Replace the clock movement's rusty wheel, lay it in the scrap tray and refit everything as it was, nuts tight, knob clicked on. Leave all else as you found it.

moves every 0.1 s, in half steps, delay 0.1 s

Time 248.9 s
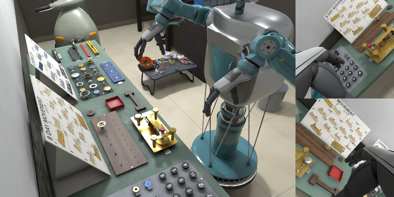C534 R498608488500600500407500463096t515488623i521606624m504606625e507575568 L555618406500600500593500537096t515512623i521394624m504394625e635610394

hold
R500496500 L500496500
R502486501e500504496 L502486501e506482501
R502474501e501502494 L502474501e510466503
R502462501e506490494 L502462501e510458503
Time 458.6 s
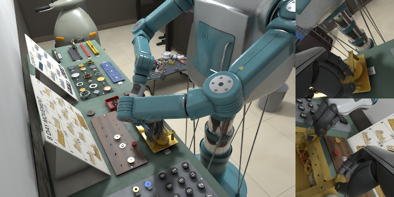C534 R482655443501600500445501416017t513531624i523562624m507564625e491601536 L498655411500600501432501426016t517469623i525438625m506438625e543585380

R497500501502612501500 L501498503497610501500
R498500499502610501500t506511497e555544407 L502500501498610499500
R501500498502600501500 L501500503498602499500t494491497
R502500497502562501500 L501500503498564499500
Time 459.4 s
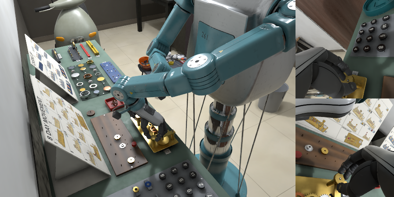C534 R482655443500600499400500508015t510532623i524563625m506561624e506615514 L498655411500600500403500523016t518469624i525438625m506438625e533580395

Rt505504500i500498500m500499500 Lt500496499i499502499m500502499
R498500496501498498500t500499500i500499500m501500500 L502502501500498500500t505500500i499500500m500499500
R498502496501496498500t500499500i500501500m500501500 Lt505501500i500499500
Rt501499500i500502500m500502500 L500500500500496500500t503502500i500499500m500498500
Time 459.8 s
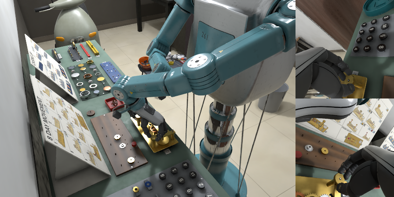C534 R482655443500600499400500507016t509531624i524563625m506561624e506615514 L498655411500600500403500523017t515470624i525437625m506438624e533580395

R499502497500474500500t501498500i500503500m500503500 L500500500498472499500t502502500i500498500m500497500
R499500497500436500500t501497500i500504500m500504500e465480554 L500500500498438499500t501503500i500497500m500496500
R500500500503414499500t502497500i500502500m500503500 L500500500500414500500t501503500
R500502500503408499500 L498502499500408500500e520506458
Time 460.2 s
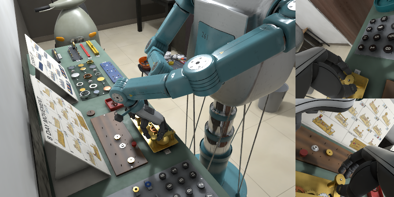C534 R482655442500600499401500485022t509528624i524566625m506564624e503613520 L498655411500600500400500501023t518473624i525435626m506435624e534581395

R500502500501406498500t502499500m500502500 L499500497500406500500t499501501i500498500
R501502503499404497500t503499500i500501500m500502500e452444562 L501500503502406501500t499500500m500498501
R500500503500404497500t503499501m500502501 L502500501500406500500m500497501
R500500500501406498500t503499501 L501500498500408500500t498500500i499499500
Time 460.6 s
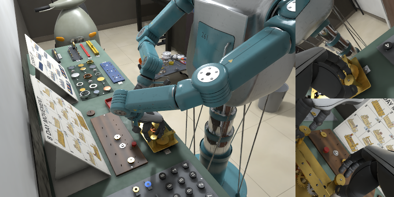C534 R482655443500600500432500426026t511526624i524567625m506567624e494604534 L498655411500600500422500438027t517475624i525432626m506433625e540583383

R498500499498430499500m500501501 L501500498500432500500
R497500501498468499500t502500500i500501500 L501500498502468501500
hold
Rt501500500
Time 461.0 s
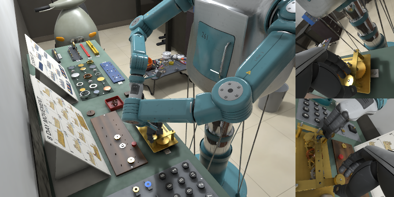C534 R482655442500600500475500403028t514525625i524568625m506568625e487595538 L498655411500600500459500409029t516475624i524431626m506431625e549586372

R498500499500500500500 L500500500500500500500
R498500499
hold
Rt500504500i500498500m501497500 Lt499497500i500504500m501503500
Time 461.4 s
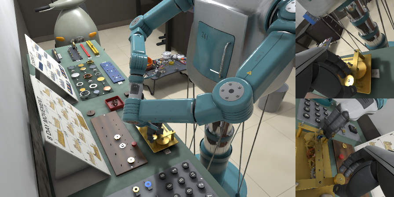C534 R482655443500600500475500403028t515525624i524569625m506568625e487595538 L498655411500600500460500408029t516475624i524431626m506431625e549586372

R500500500500502500500t500505500i500496500m501495500 L499500497500502500500t499495500i500506500m501504500
R500500500500504500500t500505500m500495500 L499500497500504500500m500505500
R500500500500504500500t500505500i500496500m500495500 L500500500500504500500t500496500i500505500m500505500
R500500500500504500500t500499500i500496500 L500500500500504500500t500501500i500501500m500502500
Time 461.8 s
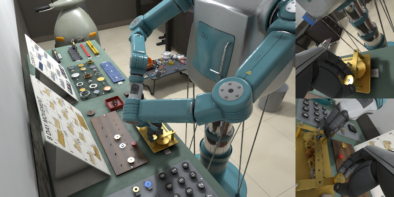C534 R482655443500600500473500404021t515529625i524565625m506564625e487595538 L498655411500600500458500409020t515471624i524436626m506435625e549586372

R500500500500504500500t500499500 L500500500500504500500t501494498i500503499m500502499
R502500501500512500500t501506499i499499500m500498499 L500502500500512500500t501488497i499505498m500503498e487492508
R502502501500542500500t501515496i499496498m499494497 L500502500500544500500t501485495i499507497m499505497
R502502501500574500500t502522493i498492497m499491496e533546481 L500500500500576500500t501486496i499507498m499506498
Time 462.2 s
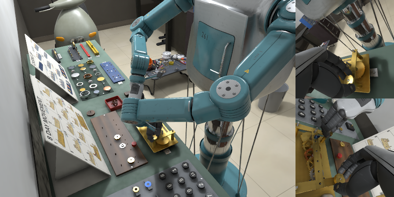C534 R482655443500600500465500406018t515529625i524564625m507562625e488596538 L498655411500600500451500413017t515469624i524438625m507436625e548586373

R500500500500590500500t503521493i499491497m499490496 L499500502500590500500t500485496i499508498m500507498
R498498499500594500500 L501500503498592499500t498484495i498510497m500507498
R498498499502596501500t507520494 L502500501498594499500t496482494i498512497
R498498499501596503500t509520493m500489495e545542424 L500500500500594500500i498511496m500506497
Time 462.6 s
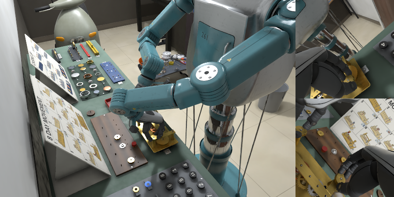C534 R482655443501600500416501445014t510532624i524562624m506561625e496607532 L498655411500600500409500459016t520469624i524437625m506439624e538583387

R499498497501594503500m500492496 L500500500500594500500t493481493
R501498498501586503500 L501500498498586499500e487484522
R499498497502554501500t512519494i497492498 L502498497498554499500
R499498497 L501498496
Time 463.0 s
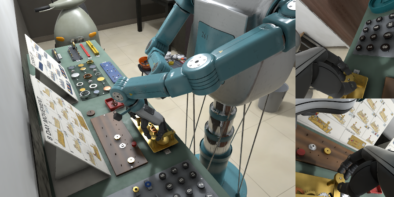C534 R482655443500600500400500505012t509534623i525563625m506559624e505615517 L498655412500600500402500521015t520468624i524437625m505440624e533581396

Rt513518494i498490497m500494498 Lt492482493i498512496m501504498
hold
Rt512517494m500496498 Lt494484494
Rt506508498i499495499m500498499 Lt496492497i499506498m500502499
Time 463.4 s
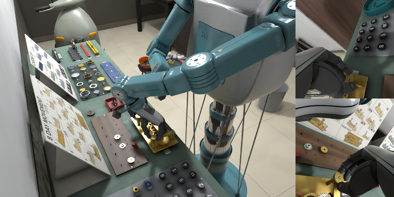C534 R482655444500600501400500508011t510534623i524563625m506557624e506615514 L498655412501600500403501524015t519468624i524437625m505440624e533580396

Rt499500500i499500500m500500499 Lt501500500i501500500m499500500
Rt500499500i499501500m500501500 Lt501501500i500499500m500499500
Rt501499500i499502500m500502500 Lt500501500i500498500m500498500
Rt502498500i500503500m500502500 Lt500501500i499497500m501497500
Rt502497500i500504500m500503500 Lt500502500i500496500m500496500
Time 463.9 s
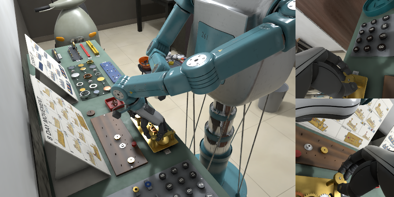C534 R482655443500600501400500509015t508531623i523564625m506559624e506615514 L498655411501600500403501524019t520471624i524435625m505438624e533580396

Rt504493500i500505500m500508500 Lt500503500i500496500m500496500
Rt506493501i500503500m500510501
Rt505496501 Lt498503500i500499500m501498500
Rm500503501 Lt497502500m501498501
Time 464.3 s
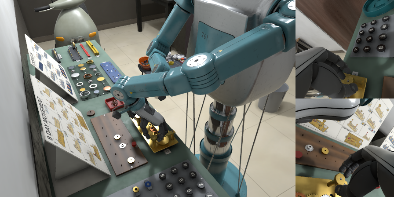C534 R482655443500600500400500508028t512525624i523569625m506567624e506615514 L498655411501600500403501524026t520473624i524431625m505434624e533580396

Lt496502500m501498501
Rm500499500
Rm500499500
Lm500499500
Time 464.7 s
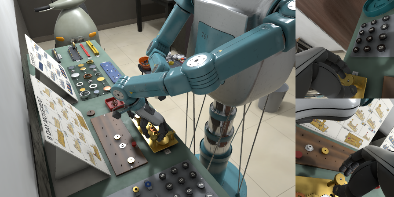C534 R482655443500600500400500508031t515524624i523569625m506570625e506615514 L498655411501600500403501524029t516475624i524431625m506432625e533580396

hold
R500498500t500499500i500501500m500501500 L500498500t499502500i500498500m500498500
R500486500 L500488500
R498474499 L500476500i500499500
R498470499m500501500 L500470500
R500474500500490500500 L500472500500490500500
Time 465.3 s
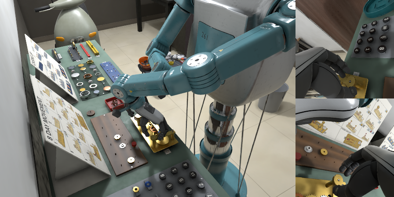C534 R482652443500600500400500508032t514523624i523570625m506570625e506615513 L498652411500600500403500524033t515477624i524429625m506430625e533579394

R500484500498452499500e469484544 L500484500500456500500
R497496498500420500500e455472571 L500494500500420500500
R478500490500428500500 L500500500500402500500
R462500478498452499500 L500500500500400500500
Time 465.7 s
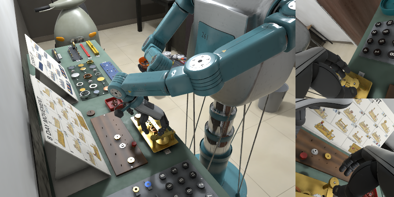C534 R482648443500600500403500477032t514523624i523570625m506571625e500611521 L498648411500600500400500494033t515477624i524429625m506429625e534578390

R451500469498464499500 L501502498500400500500e538514434
R448500469500464500500 L499500497500400500500
R447500471500464500500 L500500500500400500500
R448500469500464500500 L502500501502400501500
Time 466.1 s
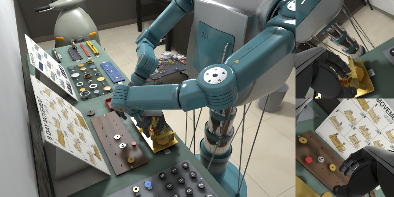C534 R472648437500600500415500448033t514523624i523570625m506571625e494606523 L498649411500600499430500428033t515477624i524429625m506429625e542581377

R451502469500464500500 L502500501502400501500e573510427
R455506471498464499500 L501500498502400501500
R461516475498464499500 L501500498500402500500
R470526484499464502500 L497500498502408501500
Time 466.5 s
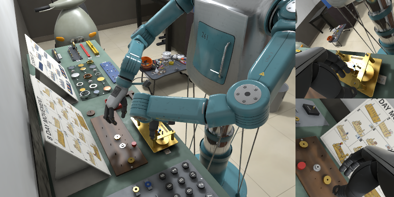C534 R462649431500600501431501427033t514523624i523570625m506571625e489600521 L498649411500600499496499400033t515477624i524429625m506429625e557584362

R482540490499464502500 L482500487502430501500
R492550497500464500500 L465500473503454499500
R497554498498466499500e497494491 L455500464501464498500
R498548499498472499500 L453502462500464500500
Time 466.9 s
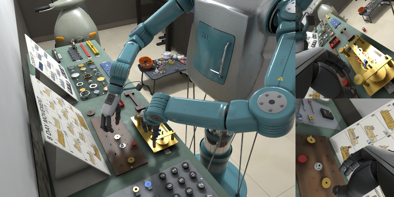C534 R458657428500600501453501412033t514523624i523570625m506571625e487598519 L494648408500600500547500412033t515477624i524429625m506429625e566584356

R499528502499484502500 L453500462499464502500
L453500462499464502500e486492503
L453500462500464500500e485490504
L456506465500464500500
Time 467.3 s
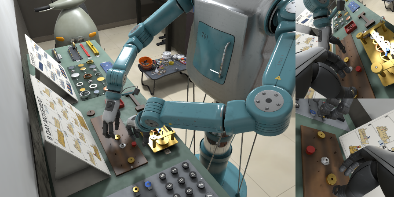C534 R457663428500600500465500406033t514523624i523570625m506571625e487598517 L484649400500600500569500427033t515477624i524429625m506429625e564583357

L465516470500464500500
L473528479499464502500
L485542487499464502500
L493550493500466500500
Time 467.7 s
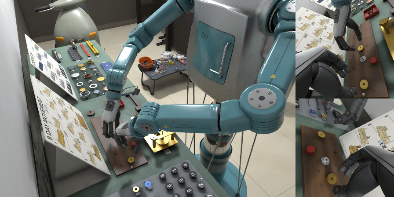C534 R457663428500600500465500406033t514523624i523570625m506571625e487598517 L476652393500600500585500448033t515477624i524429625m506429625e561584359

L498554499500468500500
L500548500499472502500
L502528501499482502500
hold
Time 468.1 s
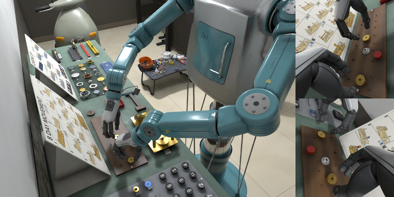C534 R457663428500600500465500406033t514523624i523570625m506571625e487598517 L475662393500600500595500469033t515477624i524429625m506429625e562589362

hold
hold
R509514497 L504514512
R519526494 L506526523
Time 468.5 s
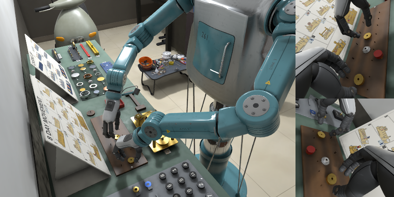C534 R457663428500600500465500406033t514523624i523570625m506571625e487598517 L475663393500600500596500472033t515477624i524429625m506429625e562590363

R515530496 L505530521
R504524498 L502524508
R500514500 L501514503
hold
